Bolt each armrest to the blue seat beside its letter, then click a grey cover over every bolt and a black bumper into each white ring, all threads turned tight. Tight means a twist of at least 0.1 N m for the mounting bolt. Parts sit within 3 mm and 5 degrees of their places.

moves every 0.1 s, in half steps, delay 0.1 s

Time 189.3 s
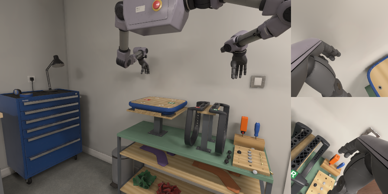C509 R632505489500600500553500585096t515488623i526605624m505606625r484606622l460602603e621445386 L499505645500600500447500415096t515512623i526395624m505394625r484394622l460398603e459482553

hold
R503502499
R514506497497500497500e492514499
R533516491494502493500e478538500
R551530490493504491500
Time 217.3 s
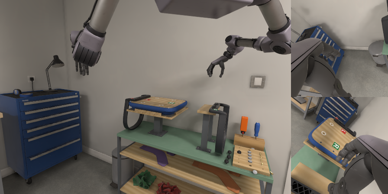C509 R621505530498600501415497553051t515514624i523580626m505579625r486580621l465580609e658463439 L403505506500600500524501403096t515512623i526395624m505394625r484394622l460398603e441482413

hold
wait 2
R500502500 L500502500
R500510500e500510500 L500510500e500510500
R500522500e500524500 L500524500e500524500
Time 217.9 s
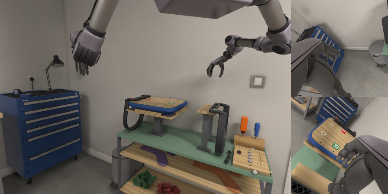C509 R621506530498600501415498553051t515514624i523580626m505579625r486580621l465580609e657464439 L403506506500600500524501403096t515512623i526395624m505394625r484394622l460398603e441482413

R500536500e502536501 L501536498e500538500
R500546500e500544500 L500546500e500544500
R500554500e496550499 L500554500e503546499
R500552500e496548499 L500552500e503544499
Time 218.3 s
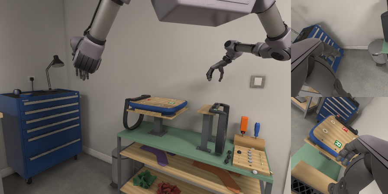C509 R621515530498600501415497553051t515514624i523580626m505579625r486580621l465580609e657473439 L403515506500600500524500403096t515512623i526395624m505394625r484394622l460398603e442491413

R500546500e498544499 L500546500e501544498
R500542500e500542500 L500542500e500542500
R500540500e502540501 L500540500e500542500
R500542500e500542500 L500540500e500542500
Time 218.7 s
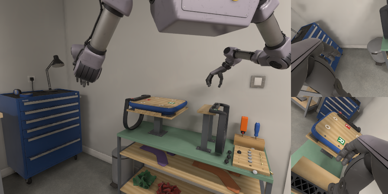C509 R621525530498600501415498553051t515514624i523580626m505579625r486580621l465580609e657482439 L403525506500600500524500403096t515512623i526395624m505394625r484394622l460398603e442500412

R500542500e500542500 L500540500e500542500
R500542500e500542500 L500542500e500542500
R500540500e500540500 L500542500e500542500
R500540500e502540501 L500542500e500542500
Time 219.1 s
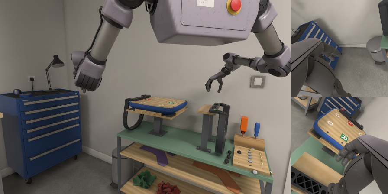C509 R621533530498600501415498553051t515514624i523580626m505579625r486580621l465580609e657491439 L403534506500600500524500403096t515512623i526395624m505394625r484394622l460398603e442509412

R500540500e502540501 L500540500e499542502
R500544500e500544500 L500542500e500544500
R500542500e500542500 L500542500e499542502
R500538500e502538501 L500538500e499540502
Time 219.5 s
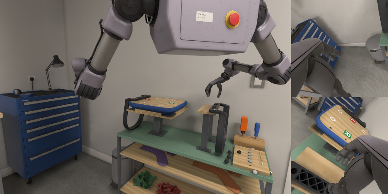C509 R621542530498600501415498553051t515514624i523580626m505579625r486580621l465580609e657500439 L403543506500600500524500403096t515512623i526395624m505394625r484394622l460398603e442518412

R500528500e506534500 L500528500e497538503
R500514500e506520502 L500514500e497524503
hold
hold
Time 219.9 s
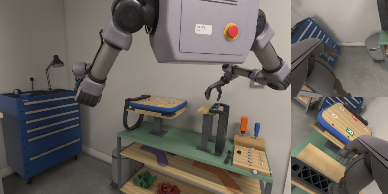C509 R621546530498600501415498553051t515514624i523580626m505579625r486580621l465580609e658504439 L403546506500600500524500403096t515512623i526395624m505394625r484394622l460398603e441523413

hold
hold
R500502500 L500502500
R504496501
R512484502
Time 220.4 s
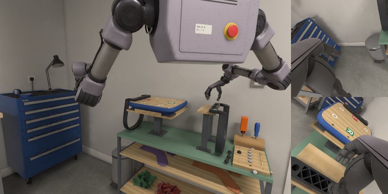C509 R621546530498600501415498553051t515514624i523580626m505579625r486580621l465580609e658504439 L403546506500600500524500403096t515512623i526395624m505394625r484394622l460398603e441523413

R520484503499500497500
R528500504498498495500
R521520502
R507534498
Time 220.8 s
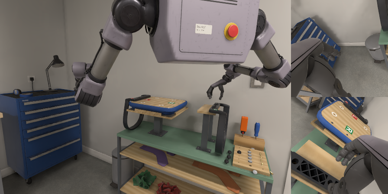C509 R626546530500600500415500552051t515514624i523580626m505579625r486580621l465580609e659502440 L403546506500600500524500403096t515512623i526395624m505394625r484394622l460398603e441523413

R499532497
hold
R500504500
hold
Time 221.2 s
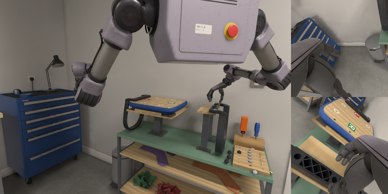C509 R626550530500600500415500552051t515514624i523580626m505579625r486580621l465580609e657505439 L403546506500600500524500403096t515512623i526395624m505394625r484394622l460398603e441523413

hold
hold
hold
R500512500
R500526500
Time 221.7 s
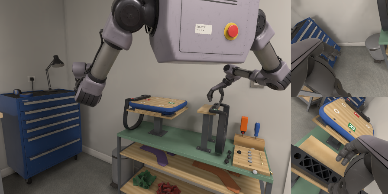C509 R626551530500600500415500552051t515514624i523580626m505579625r486580621l465580609e657505439 L403547506500600500524500403096t515512623i526395624m505394625r484394622l460398603e441523413

R500540500
R500544500
R500538500
R500530500
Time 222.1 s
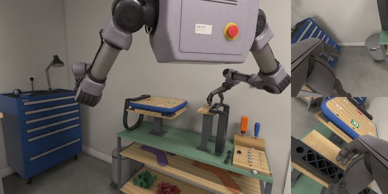C509 R626559530500600500415500552051t515514624i523580626m505579625r486580621l465580609e653510439 L403546506500600500524500403096t515512623i526395624m505394625r484394622l460398603e441523413

R500516500
hold
hold
Rt500502500i500498500m500499500r500499500l501498500
Rt500505500i499495500m500495500r500495500l501494500
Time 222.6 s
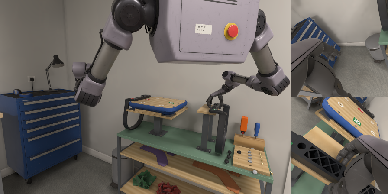C509 R626561530500600500415500552050t515515624i523580626m505579625r486580621l465579609e652511439 L403547506500600500524500403096t515512623i526395624m505394625r484394622l460398603e441523413

Rt500509500i499491500m500492500r501492500l502491500
Rt500511500i499490500m500490500r501490500l502490500
Rt500510500i499489500m500489500r501489500l502490500
Rt500499500i499495500m500495500l501496500
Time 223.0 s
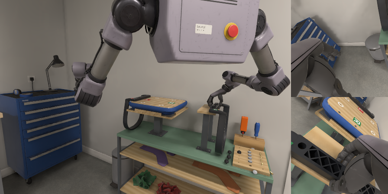C509 R626561530500600500415500552035t514521625i523571626m505570626r487570622l468568609e652511439 L403547506500600500524500403096t515512623i526395624m505394625r484394622l460398603e441523413

Rt502518495i499491497m500497498r500498500
Rt504538486i499484494m500495497r500496499
Rt506550476i498477491m500491496r500494498
Rt506547478m500489496
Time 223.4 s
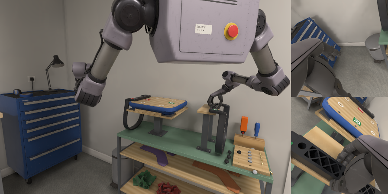C509 R626561530500600500415500552032t514523624i523570625m505570625r487570622l468567609e652511439 L403547506500600500524500403096t515512623i526395624m505394625r484394622l460398603e441523413

Rt506547477i498473490m500486495l501498500
hold
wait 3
R500484500
R500464500
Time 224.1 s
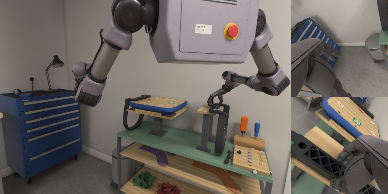C509 R626561530500600500415500552032t514524624i523570625m505570625r487570622l468565609e652511439 L403547506500600500524500403096t515512623i526395624m505394625r484394622l460398603e441523413

R504434501498498499500
R510414497499496497500
R516396491
R522394487
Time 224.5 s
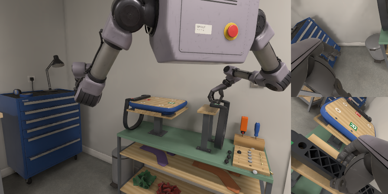C509 R627547529500600500414500551032t514523624i522570625m505570625r487570622l468565609e661499439 L403546506500600500524500403096t515512623i526395624m505394625r484394622l460398603e441523413

R525392486
R522394487
R516394491
R510394495
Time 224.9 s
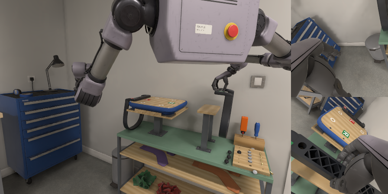C509 R631525527500600500414500551032t514523624i522569625m505570625r487570622l468565609e674470438 L403546506500600500524500403096t515512623i526395624m505394625r484394622l460398603e441523413

R505394498
R503388499
R503390499e501462498
R503392499e498550506
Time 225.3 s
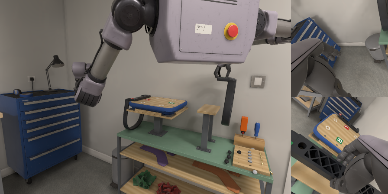C509 R632503526500600500414500551032t514523624i522569625m505570625r487570622l468565609e675450438 L403547506500600500524500403096t515512623i526395624m505394625r484394622l460398603e441523413

R501394498e491592524
R503396499t508547477e478590547
R503412499e470570555
R503430499e469550552
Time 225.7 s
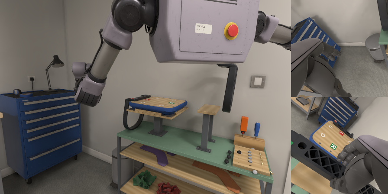C509 R632481526500600501414499551032t515523624i522570625m505570625r487570622l468565609e672465445 L403547506500600500524500403096t515512623i526395624m505394625r484394622l460398603e441523413

R501460498e477530536
R500486500
hold
hold
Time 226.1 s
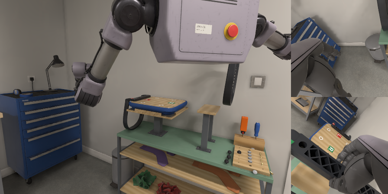C509 R632474526500600500414500551032t516523624i523570625m505569625r487569622l468565609e669469449 L403547506500600500524500403096t515512623i526395624m505394625r484394622l460398603e441523413

hold
hold
B502502500
B508508500
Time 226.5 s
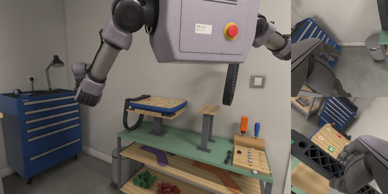C509 R632474526500600500414500551032t516523624i523570625m505569625r487569622l468565609e669469449 L403547506500600500524500403096t515512623i526395624m505394625r484394622l460398603e441523413

Rt505548477m500487496 B517517500
B526526500
R497498501 B534533500
B540539500
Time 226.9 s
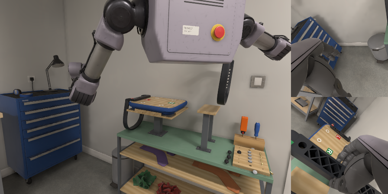C509 R620475533500600500414500551032t515523624i522570625m505570625r487569622l468565609e657469457 L391547513500600500524500403096t515512623i526395624m505394625r484394622l460398603e429523420

B544544500
B547546500
R500498500499500497500 B547546500
R503496499 B547546500
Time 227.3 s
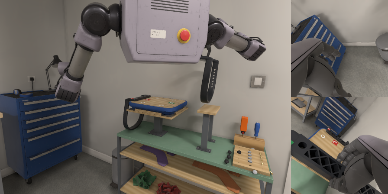C509 R597475548500600500414500551032t515523624i522570625m505570625r487569622l468565609e634469471 L368547527500600500524500403096t515512623i526395624m505394625r484394622l460398603e406523434

B543543500
B539539500
B532532500
B524524500
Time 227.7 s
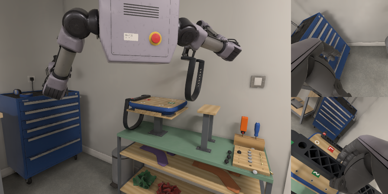C509 R576475560500600500414500551032t515523624i522570625m505570625r487569622l468565609e614469483 L347546540500600500524500403096t515512623i526395624m505394625r484394622l460398603e386523447

B515515500
B507506500
hold
hold
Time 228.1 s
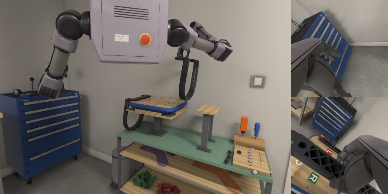C509 R572475563500600500414500551032t515523624i522570625m505570625r487569622l468565609e609469487 L343546543500600500524500403096t515512623i526395624m505394625r484394622l460398603e381523450

hold
hold
hold
hold
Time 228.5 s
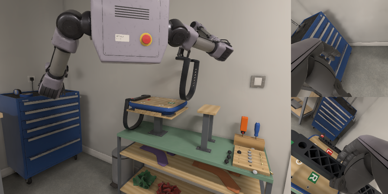C509 R572475563500600500414500551032t515523624i522570625m505570625r487569622l468565609e609469486 L343547543500600500524500403096t515512623i526395624m505394625r484394622l460398603e381523450

R500514500499500497500
R499536502498498495500
R500564500497496492500
R500586500497496492500
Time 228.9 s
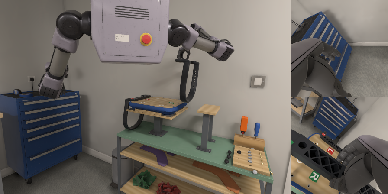C509 R572482564503600499413503549032t515523624i522570625m505570625r487569622l468565609e610470484 L343547543500600500524500403096t515512623i526395624m505394625r484394622l460398603e381523450

R503602499
R501604498499500497500
R501608498t505547477i498474491r500492497
R500608500
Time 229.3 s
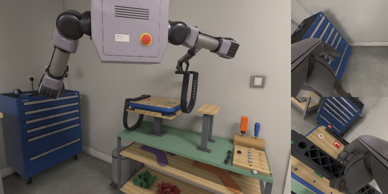C509 R572505563505600498413505549032t515523624i522570625m505570625r487569622l468565609e613467477 L343547543500600500524500403096t515512623i526395624m505394625r484394622l460398603e381523450

R499608502
R499608502
R495606502r500493498
R492604505
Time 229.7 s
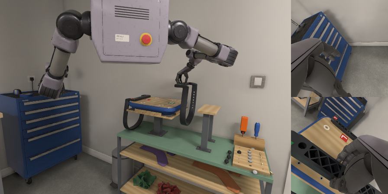C509 R572529564504600498413505549032t515523624i522570625m505570625r487569621l468565609e609483476 L343547543500600500524500403096t515512623i526395624m505394625r484394622l460398603e381523450

R486604509
R483594511
R485576511
R491548507
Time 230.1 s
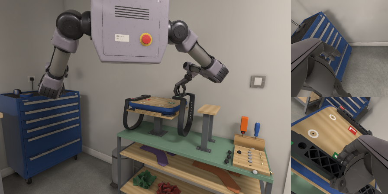C509 R568550565504600498413505549032t515523624i522570625m505570625r487569621l468565609e598504477 L343546543500600500524500403096t515512623i526395624m505394625r484394622l460398603e381523450

R496522505
hold
hold
hold
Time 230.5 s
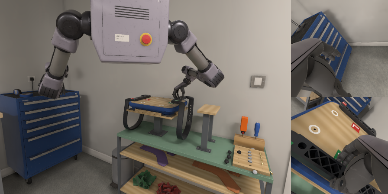C509 R568553566504600498413505549032t514523624i522570625m505570625r487569621l468565609e595507477 L343547543500600500524500403096t515512623i526395624m505394625r484394622l460398603e381523450

hold
hold
hold
hold
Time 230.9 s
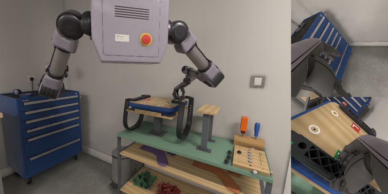C509 R568553566505600498413505549032t515523624i522570625m505570625r487569621l468565609e595507477 L343547543500600500524500403096t515512623i526395624m505394625r484394622l460398603e381523450

R502494501
hold
hold
hold
R497508503
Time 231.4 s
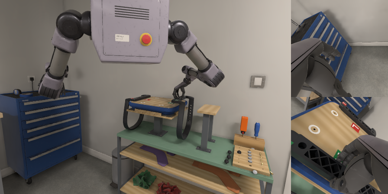C509 R568553566505600498413505549032t514523624i522570625m505570625r487569621l468565609e596506477 L343547543500600500524500403096t515512623i526395624m505394625r484394622l460398603e381523450

R492520503499502497500
R490526503499504497500
R495524502498504499500
R499520502
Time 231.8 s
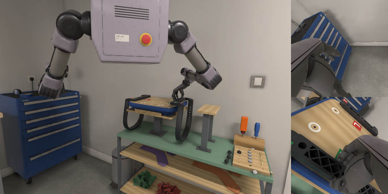C509 R566559566504600498414505551032t514523624i522570625m505570625r487569621l468565609e592510477 L343547543500600500524500403096t515512623i526395624m505394625r484394622l460398603e381523450

R499516502
hold
R500500500
hold
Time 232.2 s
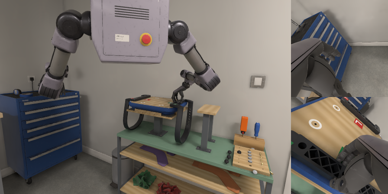C509 R566561566504600498414505551032t514523624i522570625m505570625r487569621l468565609e590512477 L343547543500600500524500403096t515512623i526395624m505394625r484394622l460398603e381523450

hold
hold
hold
hold
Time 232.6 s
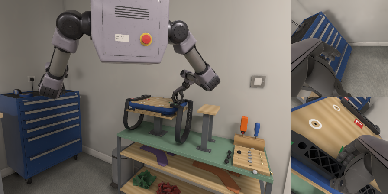C509 R566561566504600498414505551032t514523624i522570625m505570625r487569621l468565609e590512477 L343547543500600500524500403096t515512623i526395624m505394625r484394622l460398603e381523450

hold
hold
hold
hold
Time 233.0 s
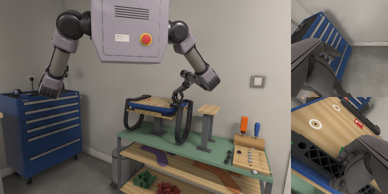C509 R566561566504600498414505551032t514523624i522570625m505570625r487569621l468565609e590512477 L343547543500600500524500403096t515512623i526395624m505394625r484394622l460398603e381523450

hold
hold
hold
R500502500500500500500t504540484i499479494m500489497r500495498
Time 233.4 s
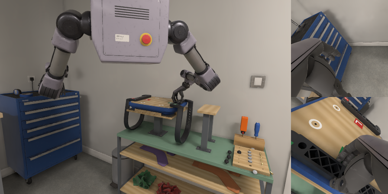C509 R566561566504600498414505551032t514523624i522570625m505570625r487569621l468565609e590512477 L343547543500600500524500403096t515512623i526395624m505394625r484394622l460398603e381523450

Rt501516496i500492498m500496499r500498499
Rt500499500i500501500m500501500r500501500
Rl500501500
Ri500501500m500501500r500501500l500502500
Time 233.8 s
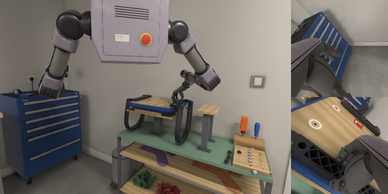C509 R566561567504600498414504551036t515520624i523571625m505571625r487571621l468565609e591512477 L343546543500600500524500403096t515512623i526395624m505394625r484394622l460398603e381523450

Rt500500499m500501500r500501500
Rt500499500i500502500m500502500r500503500l499504500
R500500500t500494500i501506500m500506500r499506500l498509500
Rt500492500i501510500m500509500r499509500l497514500
Rt501494500i501507500m500507500
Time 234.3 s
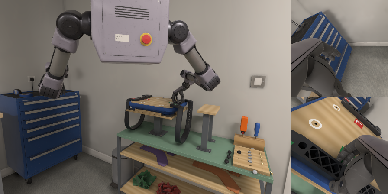C509 R566561566504600498414505551044t514517624i523576625m505576625r487575621l467572609e590512477 L343547543500600500524500403096t515512623i526395624m505394625r484394622l460398603e381523450

Rt501498500i500502500m500503500r500503500l499505500
Rt500501500m500499500
Ri500498500r500499500
Rt500501500
hold
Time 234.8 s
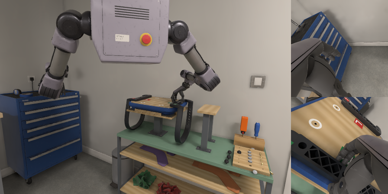C509 R566561567504600498414505551050t515514624i523579625m505579625r486579621l465580609e590512477 L343547543500600500524500403096t515512623i526395624m505394625r484394622l460398603e381523450

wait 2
R500492500
R500484500
R502464501
R503450499
R500460500
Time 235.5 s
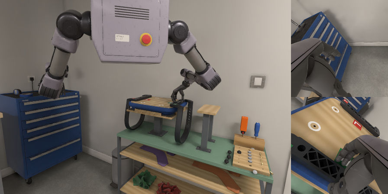C509 R566556567504600498414505551050t515514624i523579625m505579625r486579621l465580609e594508477 L343547543500600500524500403096t515512623i526395624m505394625r484394622l460398603e381523450

R500484500
R498498499
hold
hold
